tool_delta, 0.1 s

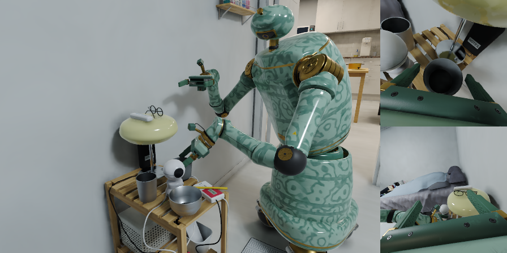R 9 105 1026, -44 7 -90, -90 0 44, 110. L -47 394 870, -75 66 2, 4 1 100, 110. Camera 965, -1 28 96, 100 3 0

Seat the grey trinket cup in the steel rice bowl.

R500500500500500500500 L500500500500500500462
